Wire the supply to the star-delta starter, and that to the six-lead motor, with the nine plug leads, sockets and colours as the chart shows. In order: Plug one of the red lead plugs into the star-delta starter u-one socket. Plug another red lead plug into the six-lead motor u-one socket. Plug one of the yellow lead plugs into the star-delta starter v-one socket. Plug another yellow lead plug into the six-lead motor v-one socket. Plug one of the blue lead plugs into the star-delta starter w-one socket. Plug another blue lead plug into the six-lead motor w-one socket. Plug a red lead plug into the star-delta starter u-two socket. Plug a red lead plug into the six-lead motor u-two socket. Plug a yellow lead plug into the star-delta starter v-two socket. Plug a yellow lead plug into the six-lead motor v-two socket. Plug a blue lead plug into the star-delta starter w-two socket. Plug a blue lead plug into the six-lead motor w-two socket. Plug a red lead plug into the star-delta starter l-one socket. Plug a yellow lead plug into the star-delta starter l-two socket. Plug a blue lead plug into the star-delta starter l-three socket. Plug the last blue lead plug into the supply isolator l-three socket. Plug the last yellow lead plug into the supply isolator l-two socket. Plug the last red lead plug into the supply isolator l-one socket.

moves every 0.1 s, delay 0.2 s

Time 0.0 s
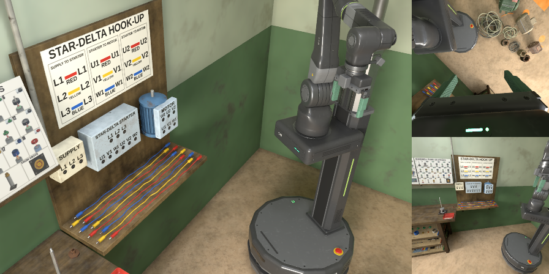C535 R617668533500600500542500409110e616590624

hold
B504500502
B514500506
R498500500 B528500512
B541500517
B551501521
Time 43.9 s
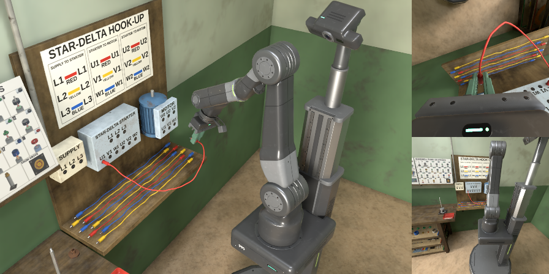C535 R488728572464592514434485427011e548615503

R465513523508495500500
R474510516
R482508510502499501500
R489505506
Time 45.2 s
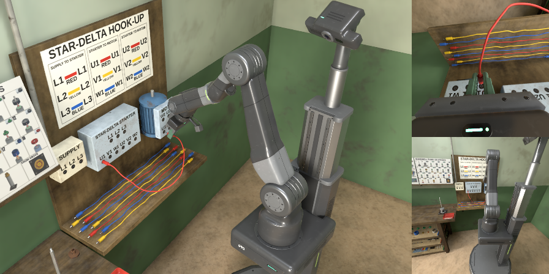C535 R464735589461589526444500417011e528623518

R492499505
R492499505
R492499505
R491500506
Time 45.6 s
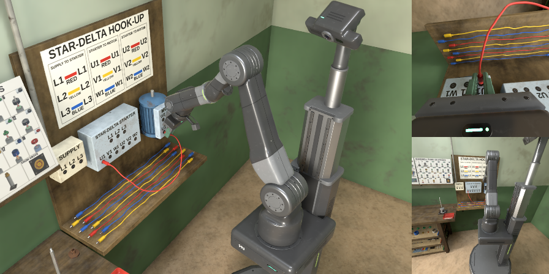C535 R461735591462589525445500417011e527624519

R492500505
R492500505
hold
hold
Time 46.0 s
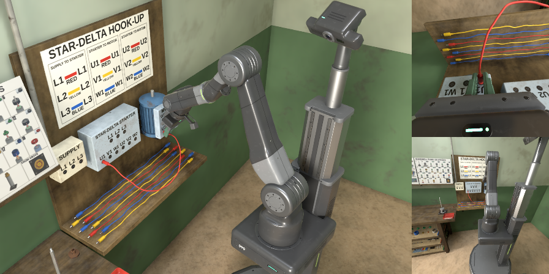C535 R460735592462589525445500417011e525625520

R495499503
R498499501502500501515
R499499500502500501507
hold
hold
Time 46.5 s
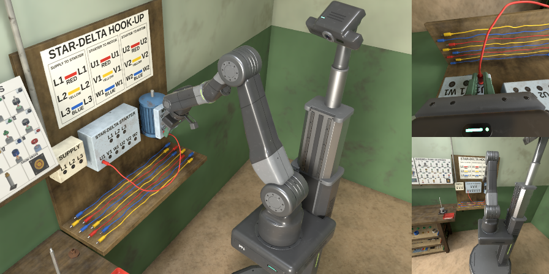C535 R460735592463589525445500417011e526625520

R499499500500500501500
hold
hold
R503495497
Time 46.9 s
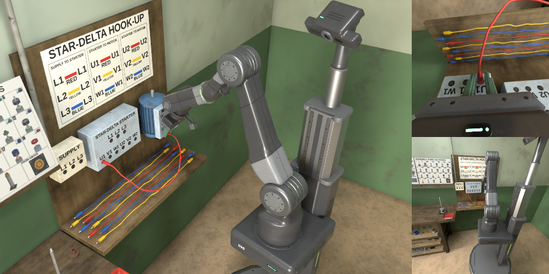C535 R459735592462589525445500417018e526625520

R504490495
R505481490
R505473484
R502464474
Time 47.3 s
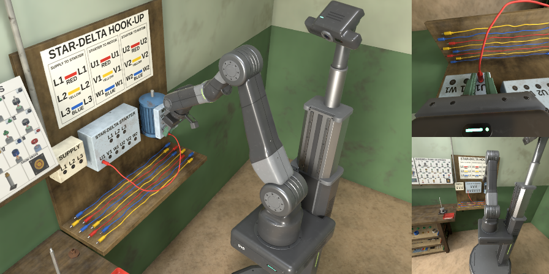C535 R460733591462589525445500417018e527623518

R498460466500500500507
R493460459500499500500
R488464454500498500500
R484473450500496499500
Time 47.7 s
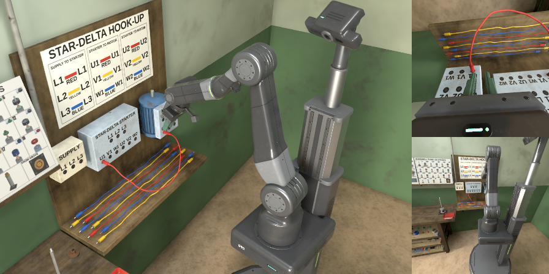C535 R461719581461589526445500417018e537618507

R481484448499494499500
R477495446499492499500
R474503444499490499500
R473507442499489499500
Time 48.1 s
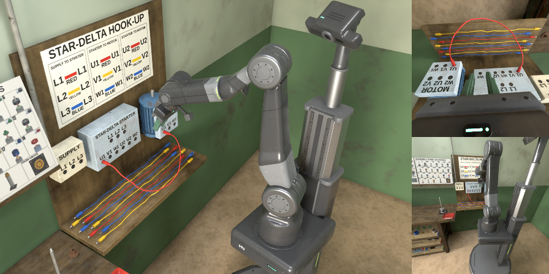C535 R455707560461589523449500414025e544614497

R473509442499489499500
R473509442499489499500
R473509443499488499500
R473511444499488499500
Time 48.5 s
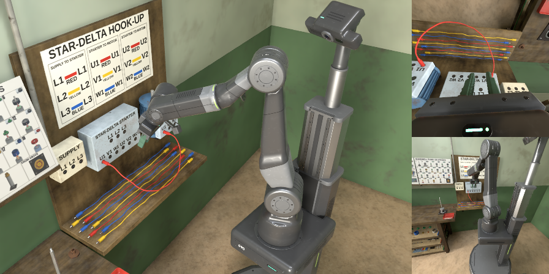C535 R443709535460590517463501407025e542615492

R472513446499488499500
R472521453499487499500
R472530462499485499500
R472541474499483500500
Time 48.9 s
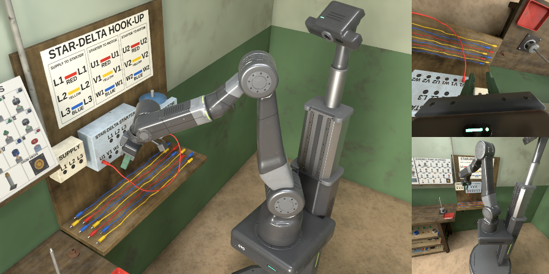C535 R431714511460591510479501402025e534616488

R472549482499481500500
R473554487499481500500
R473555490499481501500
R477553493499479501500
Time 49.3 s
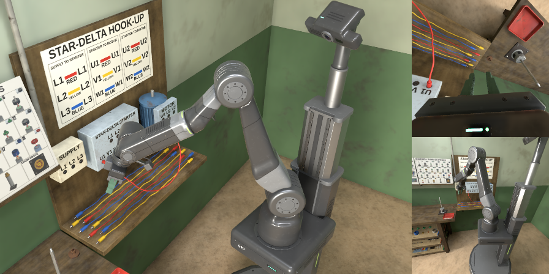C535 R419731498460592499504500400025e517623486

R482550496500478501500
R488546499500476501500
R494543502500474500500
R498539505500474500500
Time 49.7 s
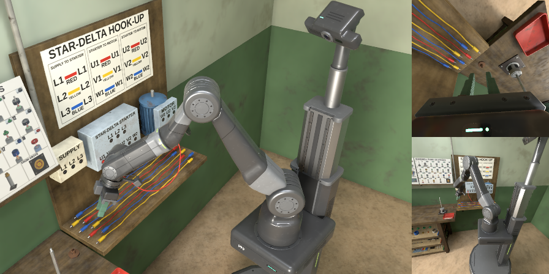C535 R408754495462591486534500406025e497636487

R500537505499474500500
R500533504499475501500
R500527504500479501500
R501519503500485500500
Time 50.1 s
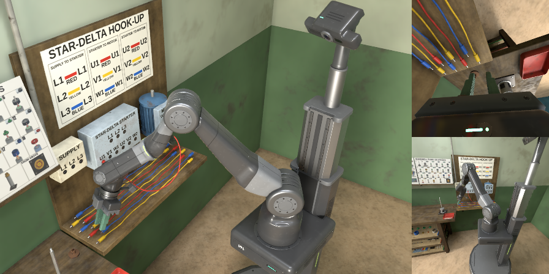C535 R406772496471592472568500426025e483648493

R502512502500491500500
R501505501500496500500
hold
hold
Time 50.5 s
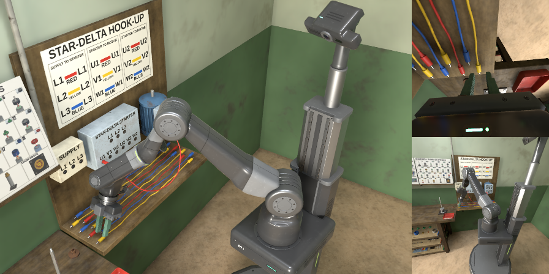C535 R406781497478591466583500445025e477657497

hold
hold
hold
R502498500
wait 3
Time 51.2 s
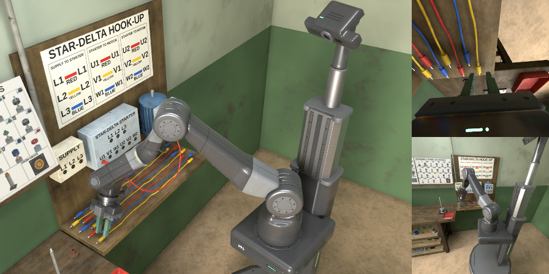C535 R406782497478591466584499446025e477657497

R501506501500500501500
R501512501
R501514500
R501512500
R502508500500501500500
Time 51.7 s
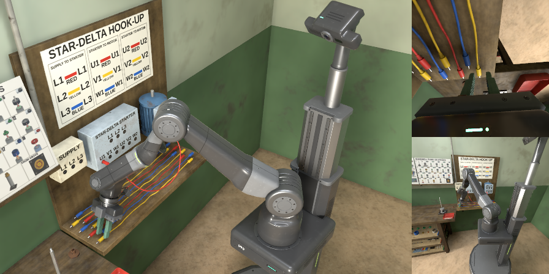C535 R406784498478591466584500445025e476659497

R501503500
hold
hold
R501499500500500500474
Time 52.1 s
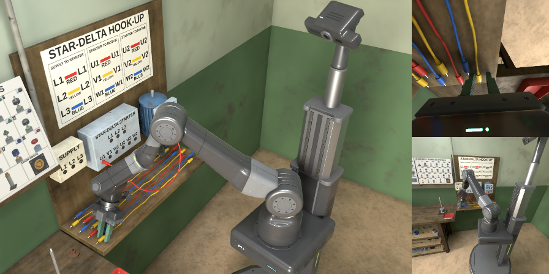C535 R406788498477591466583500445025e474661498

hold
hold
hold
hold
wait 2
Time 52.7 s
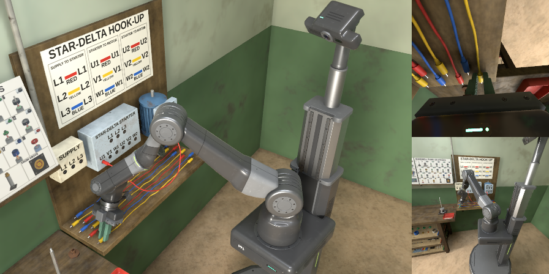C535 R406788497477591466583500445012e474661498

hold
R503494499500503501500
R506488497500506501500
R511477494500512500500
R514468492500517500500
